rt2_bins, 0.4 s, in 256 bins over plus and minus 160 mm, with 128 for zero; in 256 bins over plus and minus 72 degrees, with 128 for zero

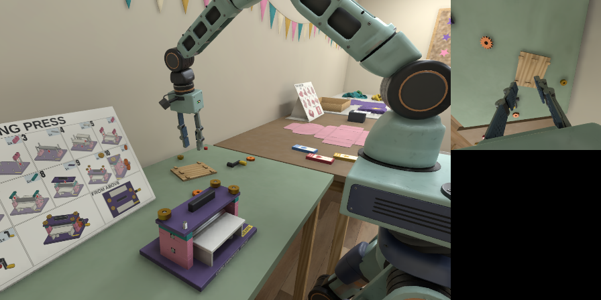R 618 -14 930, 2 -21 -98, 99 12 0, 45. Base. Camera 43 638 1203, 53 -79 -33, -83 -56 3

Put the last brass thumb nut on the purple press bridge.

0 177 98 116 123 127 157 172 128 128 128
